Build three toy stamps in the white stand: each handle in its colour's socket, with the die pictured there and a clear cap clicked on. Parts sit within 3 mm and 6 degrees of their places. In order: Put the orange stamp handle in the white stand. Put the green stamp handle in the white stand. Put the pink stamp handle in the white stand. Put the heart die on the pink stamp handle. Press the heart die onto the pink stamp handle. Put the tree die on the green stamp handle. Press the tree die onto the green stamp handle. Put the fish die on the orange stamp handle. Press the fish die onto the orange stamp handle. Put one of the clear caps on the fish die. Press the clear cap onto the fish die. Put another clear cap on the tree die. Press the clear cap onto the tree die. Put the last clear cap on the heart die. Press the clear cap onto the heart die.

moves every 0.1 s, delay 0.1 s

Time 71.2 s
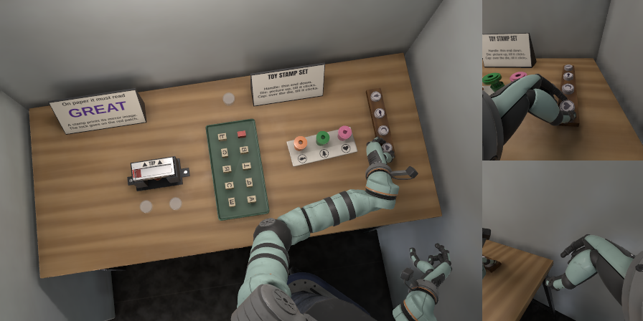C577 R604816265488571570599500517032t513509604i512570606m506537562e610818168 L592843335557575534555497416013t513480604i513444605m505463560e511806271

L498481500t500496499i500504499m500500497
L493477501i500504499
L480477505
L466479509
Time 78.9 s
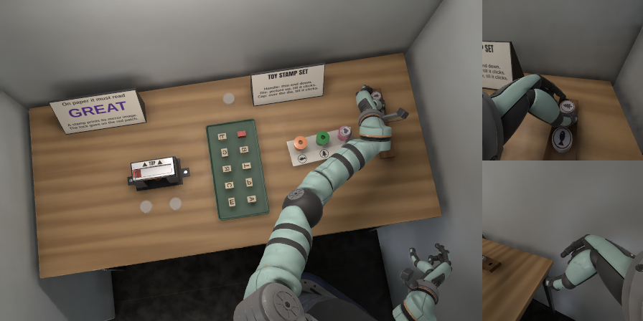C577 R604816265488571570599500517032t513509604i512570606m506537562e610818168 L586844373553574542564497423021t513484605i513438606m506463562e528789286

L500500498t500496500i500506500
Lt500496500i500506500
Lt500495500i500506500
Lt500495500i500507500
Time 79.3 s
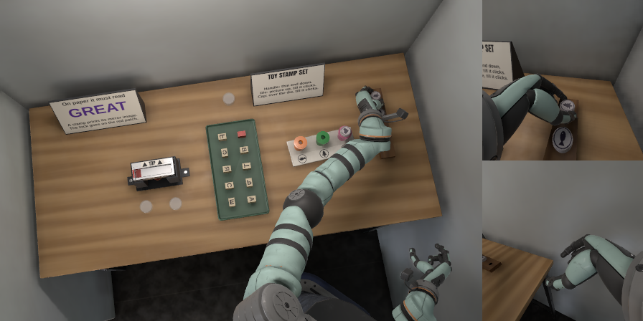C577 R604816265488571570599500517032t513509604i512570606m506537562e610818168 L586844372553573542564498423015t513481605i513442606m506463562e528789286

Lt500498500i500504499
Lt500494498i500508497m500500499
L501499499t500490497i501512496m500500497
L501496499i501511497
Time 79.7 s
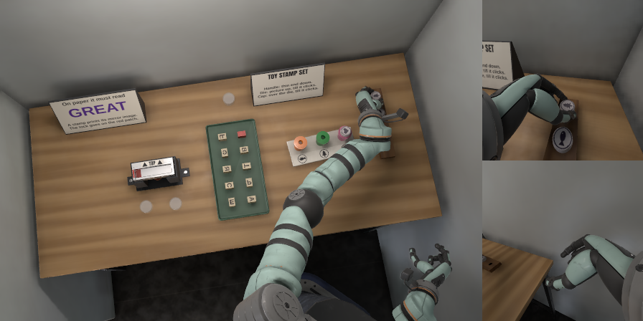C577 R604816265488571570599500517032t513509604i512570606m506537562e610818168 L586844373553574542564498423014t513480604i513444605m506463561e528789286

L500491498t500490498m500500497
L499486498t501493499i501507499m500500497
L498480498t500495499i500504499
L496474496m500500498
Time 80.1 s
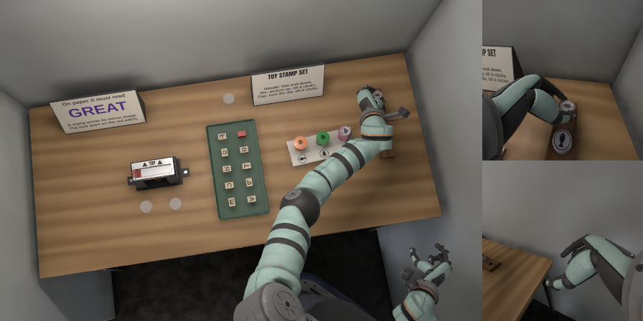C577 R604816265488571570599500517032t513509604i512570606m506537562e610818168 L586839372553574542564497423014t513480605i513444606m506463557e525790286

L488467489500501500500
L479463482500503500500t501494499i501506499e459512497
L472466476500503500500i501507499e454512494
L466472472500503500500t501493498i501508498e454512489
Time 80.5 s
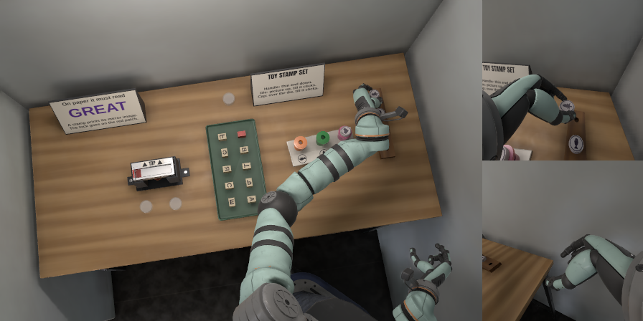C577 R604816265488571570599500517032t513509604i512570606m506537562e610818168 L578825365554574540562497422014t513480604i513444606m506463556e509795285

L463482469501504500500t501491498i501509498m500499499e453512483
L462491467500504500500m500499498e452510480
L461499466500503500500t501489498i502510497e453508477
L461505467500503500500m500500498e454505475
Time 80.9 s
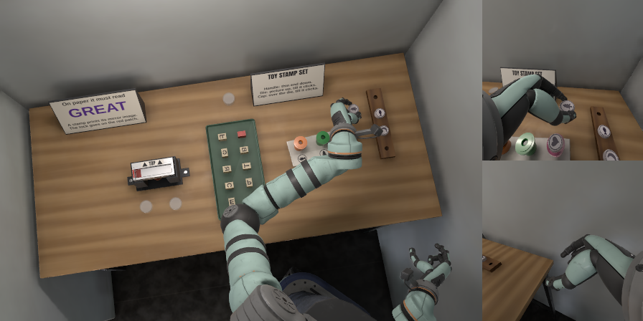C577 R604816265488571570599500517032t513509604i512570606m506537562e610818168 L561820352556574538558498419014t513480604i513445606m506462554e488800276

L464511469500503500500e456502474
L469517473500503500500e463499476
L481520482e477500483
L492519492t501491498i501508498
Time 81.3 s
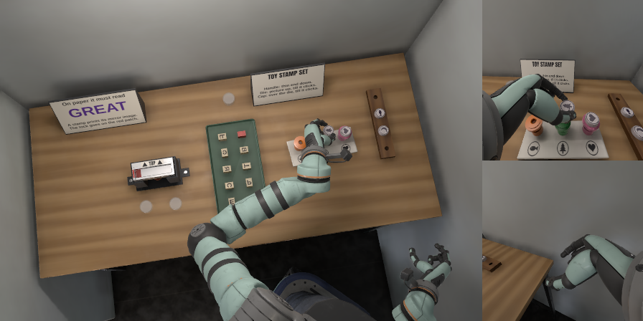C577 R604816265488571570599500517032t513509604i512570606m506537562e610818168 L547827341558573536555498416014t513480604i513445605m506462553e472800267

L498511497t501494499i500505499
Lt501495499i500504499m500500502
L500499499
Lt500495499m500500503
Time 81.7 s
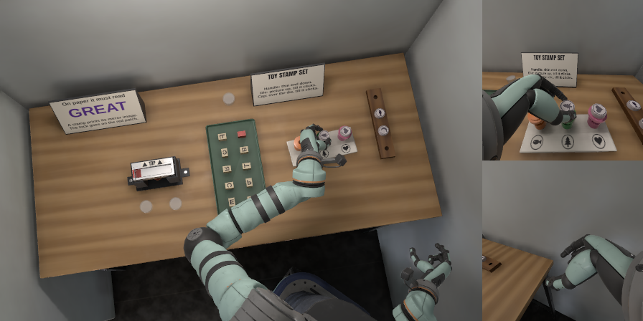C577 R604816266488571570599500517032t513509604i512570606m506537562e610818168 L547831341558574536555498416014t513480604i513444605m506463554e472800266

hold
L501499499499500499500
L501501500498500498500
L500502500498500498500
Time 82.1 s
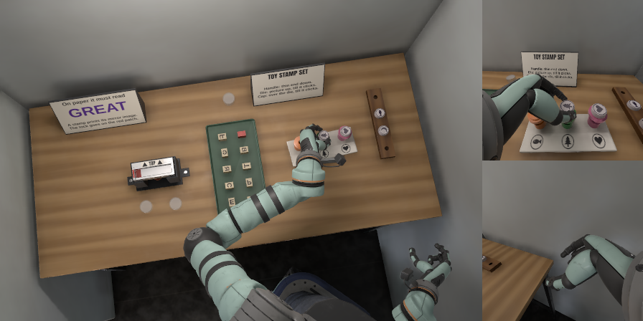C577 R604816265488571570599500517032t513509604i512570606m506537562e610818168 L547831341559573534555495416014t513480604i513444605m506463556e472800266

L500503499
L500504499
L500503498
L500501498
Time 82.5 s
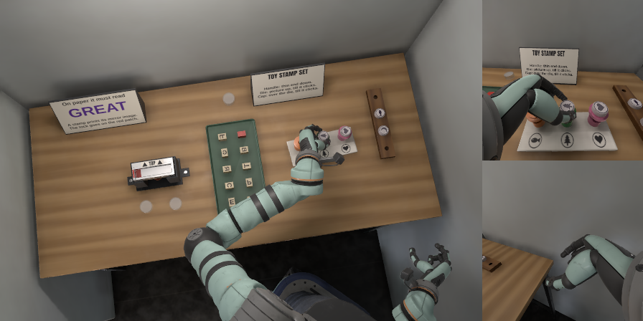C577 R604816265488571570599500517032t513509604i512570606m506537562e610818168 L547833341559573534555494416014t513480604i513444605m506463556e472801265

hold
hold
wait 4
L501498499
hold
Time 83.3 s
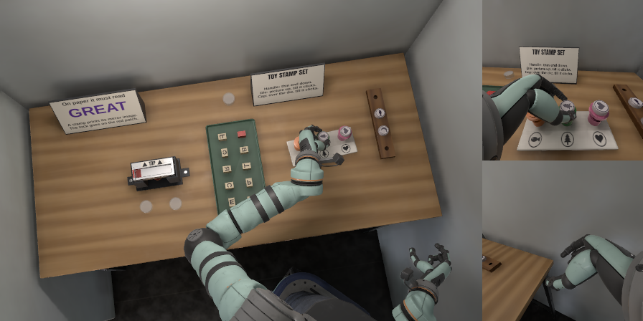C577 R604816265488571570599500517032t513509604i512570606m506537562e610818168 L547834341559573534555494416014t513480604i513444605m506463556e472801265

hold
hold
L500497498t500497500i500502500
Lt500501500i500501500
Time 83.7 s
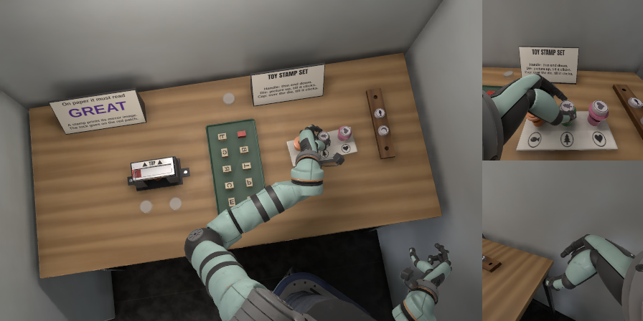C577 R604816265488571570599500517032t513509604i512570606m506537562e610818168 L547834341559573534555494416014t513480604i513444605m506463556e472801265

L500497499i500499500
Lt500502500i500499500
Lt500502500i500498500
Lt500503500i500497500
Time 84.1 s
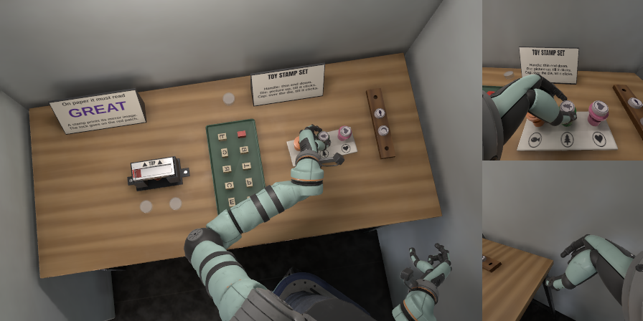C577 R604816265488571570599500517032t513509604i512570606m506537562e610818168 L547833341559573534555494416017t513482605i513443606m506463556e472801265

L501497498t500503500i500494500m500500502
L501496498t500501500m500501504
L502490495m500501504
L504485492m500500504
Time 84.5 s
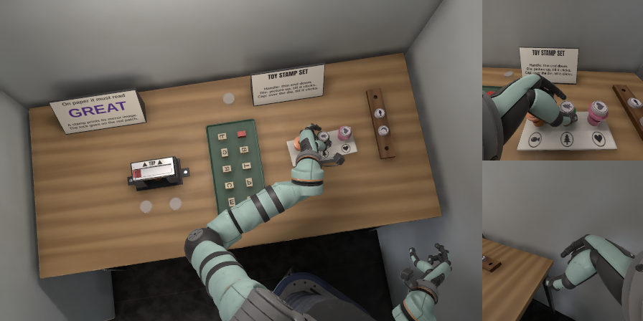C577 R604816266488571570599500517032t513509604i512570606m506537562e610818168 L547833341559573534555494416022t513485605i513437606m506463559e472801265

L506491488
L508500485e502504495
L505506489
L501509495
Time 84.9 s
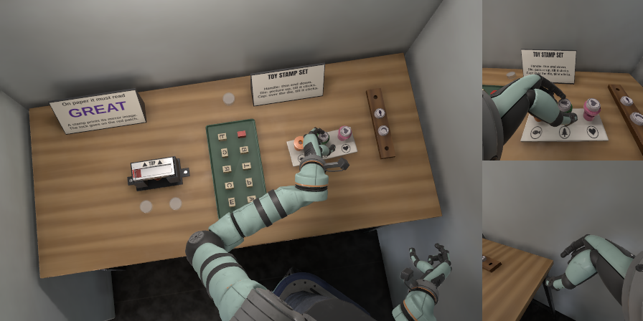C577 R604816265488571570599500517032t513509604i512570606m506537562e610818168 L550831336559573534555494416022t513484605i513436606m506463562e473802263

L499511497
L499514498
L500513499
Li495501500
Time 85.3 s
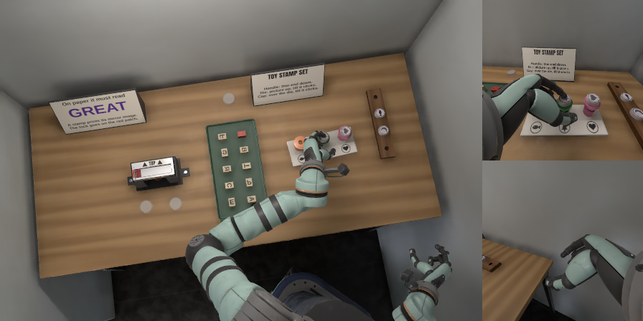C577 R604816265488571570599500517032t513509604i512570606m506537562e610818168 L549832335560572536555496416022t513484605i517436606m506463562e473803262

Li494501499
L501510501
L502504501i494502499
L501496501i494502500
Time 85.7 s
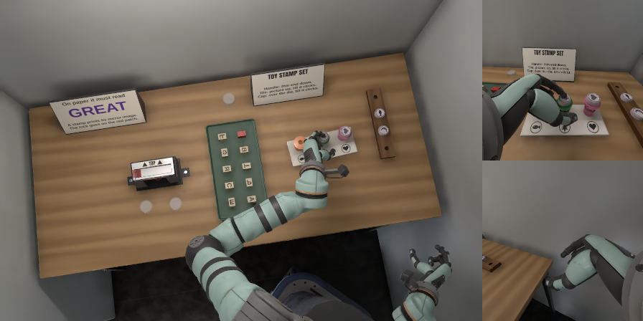C577 R604816265488571570599500517032t513509604i513570606m506537562e610818168 L549832335559572536555497416022t513484605i516436605m506463562e473803262

L497488498i494502500
L492481495i496502500e490493501
L491480493i500501500
L492484493i501500500
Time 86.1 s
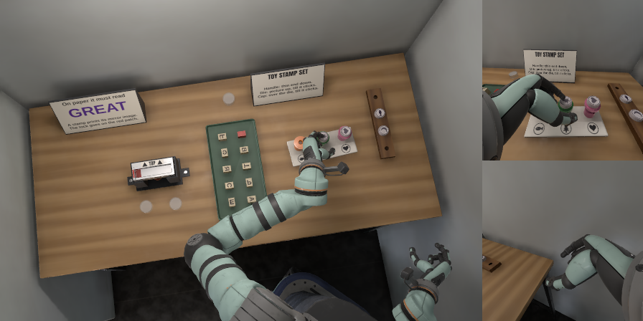C577 R604816266488571570599500517032t513509604i512570606m506537562e610818168 L547827335559573534555494416022t513484605i511437605m506463562e470801262

L495492495
hold
hold
L501498499
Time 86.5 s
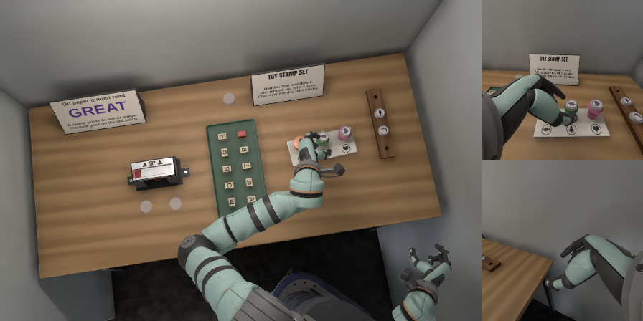C577 R604816265488571570599500517032t513509604i512570606m506537562e610818168 L545825333559573534555494416022t513484605i512437605m506463562e468801262

hold
L503493500t500506500i500495500
L507486502t500509500i500491500
L516488508501499501500
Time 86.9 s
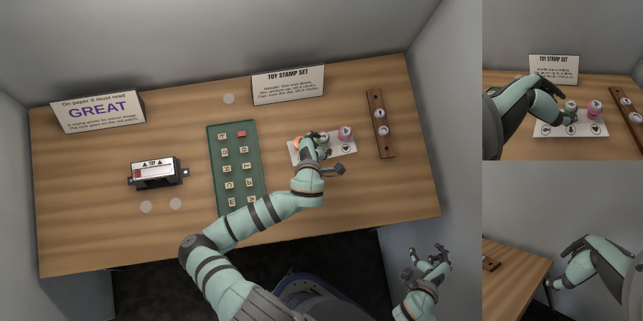C577 R604816265488571570599500517032t513509604i513570606m506537562e610818168 L546823334559573534555494416026t513487605i512434605m506463562e470801263

L529500517501497501500e533507518
L539508523500496501500e543507521
L542509524500496501500e548504521
L543509524501496501500e549500519
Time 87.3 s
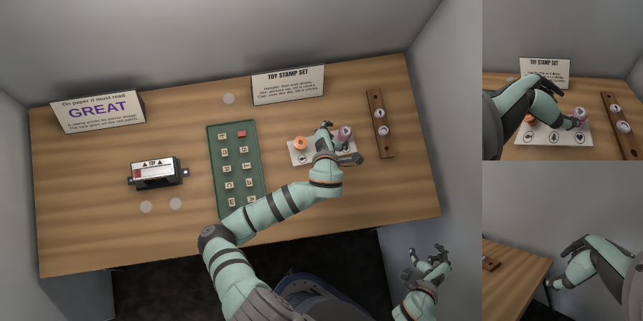C577 R604816265488571570599500517032t513509604i512570606m506537562e610818168 L560824342557574536558495419035t512493605i512428605m506463562e487803271

L542511524501496501500e549497518
L539514522501496501500e547494516
L535519520501497501500e543491513
L527520516500498501500e535491510
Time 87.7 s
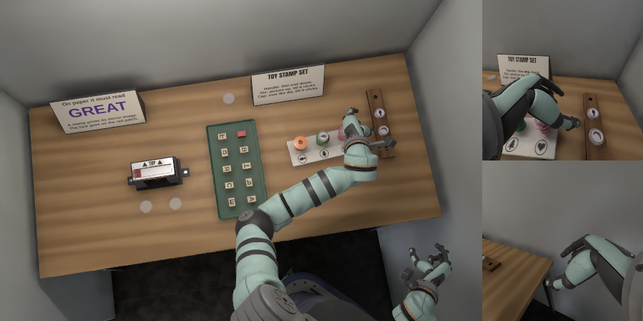C577 R604816265488571570599500517032t513509604i512570606m506537562e610818168 L578831352553574540563497422035t513493605i512428605m506463562e508801278

L517519510500499500500e524494506
L507514504e512497503
L502505501
hold
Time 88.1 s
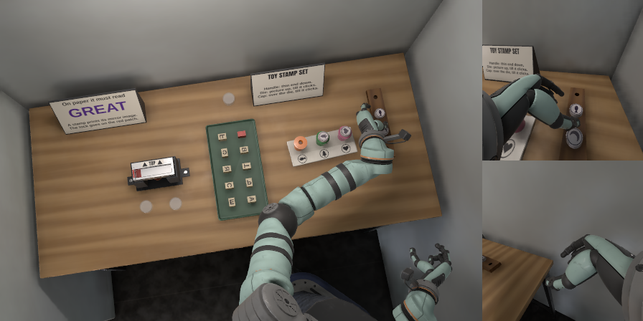C577 R604816265488571570599500517032t513509604i512570606m506537562e610818168 L584838357553574541564497423035t513493605i512428605m506463562e515799279

hold
hold
L502502502t500495500i500505500
L505506504500499500500
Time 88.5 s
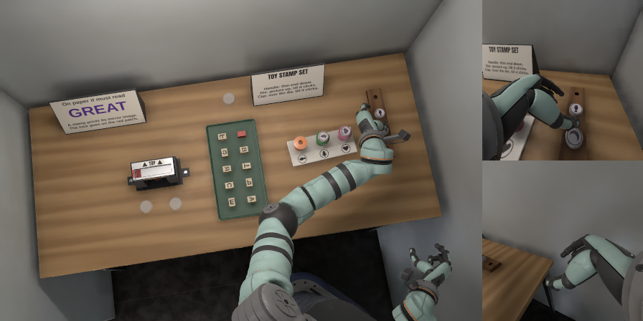C577 R604816265488571570599500517032t513509604i512570606m506537562e610818168 L584839357553574541564497423035t513493605i512428605m506463562e515799280

L507508505t500495500i500505500
L507509504t500496500i500505500
L506506503t500496500i500505500
L503503502t500496500i500505500
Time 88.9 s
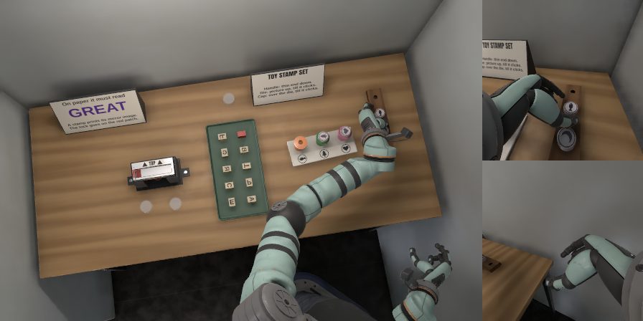C577 R604816265488571570599500517032t513509604i513570606m506537562e610818168 L587843359552575541565497424026t513487605i512435605m506463562e521797280

L502501501t500496500i500505500
L501500499t500496500i500505500
L500500498t500495500i500505500
Lt500495500i500505500
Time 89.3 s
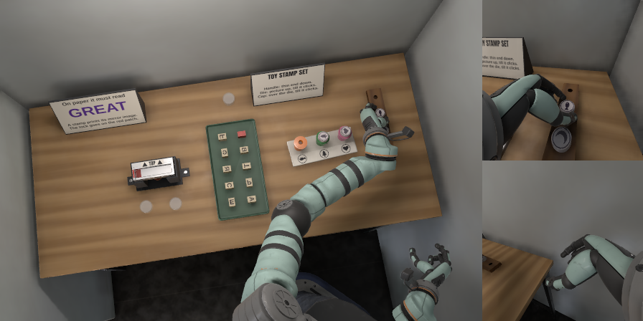C577 R604816265488571570599500517032t513509604i512570606m506537562e610818168 L588844360552574542565497424018t513483605i513440605m506463562e522796281

Lt500495500i500506500
L500500499t500495500i500506500
Lt500497499i500505499
Lt500493498i501509497m500501498
L500499499t500490497i501511496m500500497
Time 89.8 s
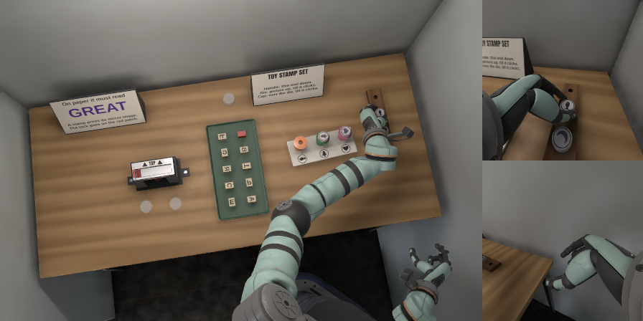C577 R604816265488571570599500517032t513509604i512570606m506537562e610818168 L588844360552574542565497424014t513480605i513443606m506463562e522796281

L500496499i501510497
L500491499i501508498m500500497
L499487498t501493499i501505499
L498480498t501495499i501504499m500500497
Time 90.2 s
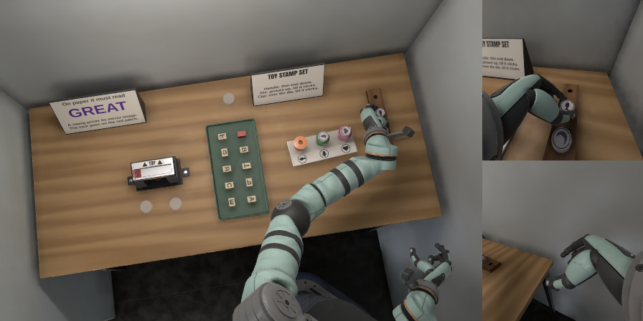C577 R604816265488571570599500517032t513509604i512570606m506537562e610818168 L588842360552574541565497424013t512479604i513444605m506463558e521797281

L495474497
L486468493e479503501
L476464489t500494499i500506499
L467465486t500493499
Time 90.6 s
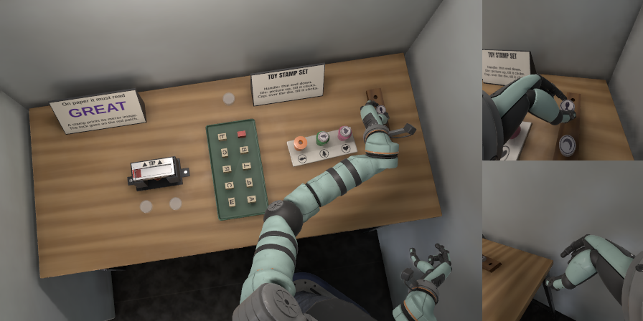C577 R604816265488571570599500517032t513509604i512570606m506537562e610818168 L584830358552574541565497424014t513479604i513443605m506463556e512799280

L461471483t501492499i501508499
L457482481t501491498m500500499e459508487
L455491480t501490498i502510498m500500498e456506484
L454496479t501489497e456505481
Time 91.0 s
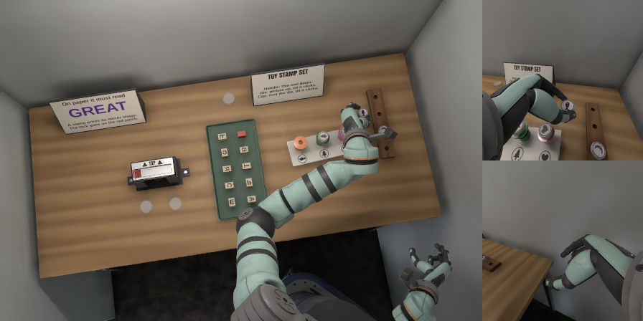C577 R604816265488571570599500517032t513509604i512570606m506537562e610818168 L566820351553574541565497424013t513479605i513443606m506463555e494802275

L453499479i501511497m500499498e455502478
L453502479e454499477
L454505479e455495476
L457511480e458493475
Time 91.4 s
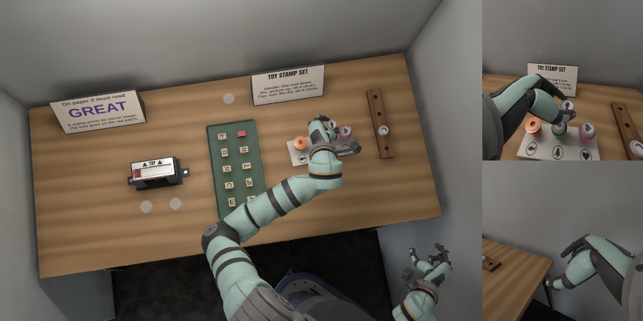C577 R604816265488571570599500517032t513509604i512570606m506537562e610818168 L545821342553574541565497424013t513479604i512444606m506462553e474802265

L463516483
L478519489t500491498i501509498
L491518495t500494499i501506499
L498511498t500495499i501505499m500501501
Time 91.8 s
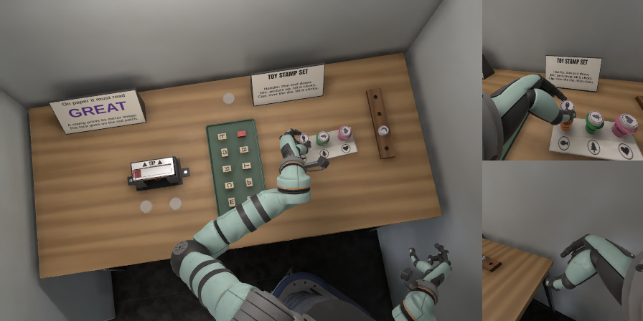C577 R604816265488571570599500517032t513509604i512570606m506537562e610818168 L532828337553574541565497424013t513479604i512444606m506462553e464800257

Lm500501502
Lm499501503
hold
L500498499
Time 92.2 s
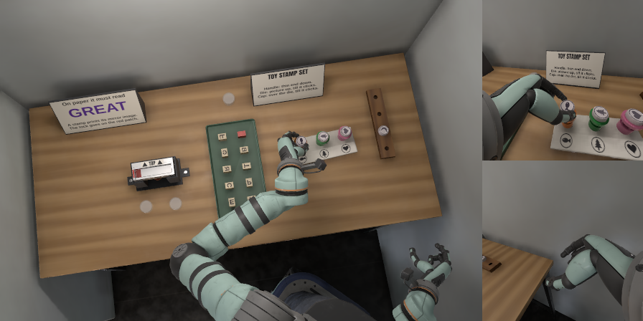C577 R604816265488571570599500517032t513509604i512570606m506537562e610818168 L532831337552574541565497424013t513479605i513443606m505463555e464801257

L500500499500500499500
L501501500500500498500
L501502500500500498500
L500503499
